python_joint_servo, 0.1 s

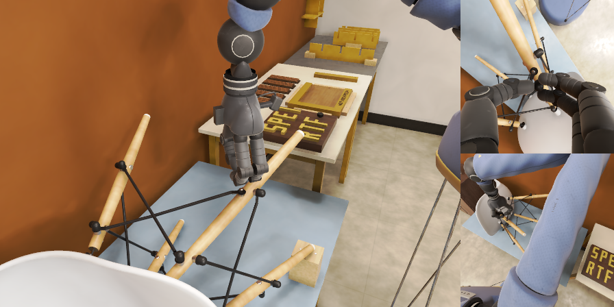R joints 117 29 -111 121 -71 16 73, 631 -71 478, -1 1 -100, -31 95 1, 4, tips 0 -16 159, 15 11 160, -15 11 160. Torso joints 754. Base. Camera 686 528 889, -5 -86 -51, -100 6 0
arm.servo_j([2.037, 0.501, -1.942, 2.112, -1.240, 0.280, 1.267])
arm.gripper.move(0.004)
arm.move_thumb(0.000, -0.016, 0.159)
arm.move_index(0.015, 0.011, 0.160)
arm.move_middle(-0.015, 0.011, 0.160)
torso.move(0.754)
base.move(0.000, 0.000, 0.000)

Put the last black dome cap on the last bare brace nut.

arm.servo_j([2.031, 0.504, -1.946, 2.115, -1.238, 0.271, 1.266])
arm.gripper.move(0.000)
arm.move_thumb(0.000, -0.014, 0.157)
arm.move_index(0.015, 0.009, 0.159)
arm.move_middle(-0.015, 0.009, 0.159)
